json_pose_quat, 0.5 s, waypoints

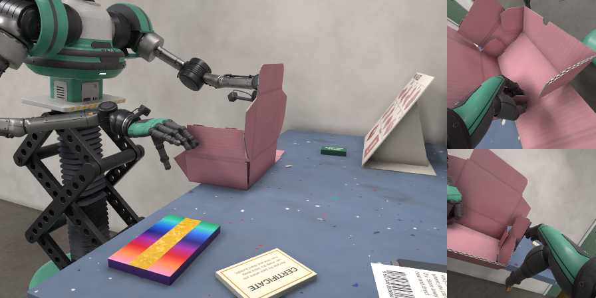R 471 -184 856, 65 4 -76, 75 -19 63, 96, tips 15 -12 123, 21 106 124, 5 106 125, -13 107 122, -28 105 102. L 596 70 799, 10 18 -98, -4 98 18, 13, tips 14 -42 122, 22 -57 124, 5 -83 121, -12 -89 121, -27 -74 109. Base. Camera 890 -914 1089, -37 89 -25, 92 38 1
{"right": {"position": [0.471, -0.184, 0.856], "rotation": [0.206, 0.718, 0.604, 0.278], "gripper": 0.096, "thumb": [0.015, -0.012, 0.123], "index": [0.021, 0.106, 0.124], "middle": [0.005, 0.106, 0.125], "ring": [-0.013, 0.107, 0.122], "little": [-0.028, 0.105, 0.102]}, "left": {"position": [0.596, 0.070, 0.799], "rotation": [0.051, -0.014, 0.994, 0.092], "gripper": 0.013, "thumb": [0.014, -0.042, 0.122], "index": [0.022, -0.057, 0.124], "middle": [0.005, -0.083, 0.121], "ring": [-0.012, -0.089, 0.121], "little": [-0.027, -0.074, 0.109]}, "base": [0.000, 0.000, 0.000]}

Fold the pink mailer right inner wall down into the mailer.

{"right": {"position": [0.490, -0.156, 0.867], "rotation": [0.242, 0.740, 0.591, 0.211], "thumb": [0.015, -0.013, 0.123], "index": [0.022, 0.110, 0.122], "middle": [0.004, 0.106, 0.125], "little": [-0.028, 0.104, 0.102]}, "left": {"position": [0.596, 0.077, 0.783], "rotation": [0.049, -0.018, 0.994, 0.100], "gripper": 0.000, "thumb": [0.015, -0.052, 0.118], "index": [0.021, -0.053, 0.123], "middle": [0.004, -0.089, 0.126], "ring": [-0.013, -0.089, 0.121], "little": [-0.028, -0.074, 0.109]}}
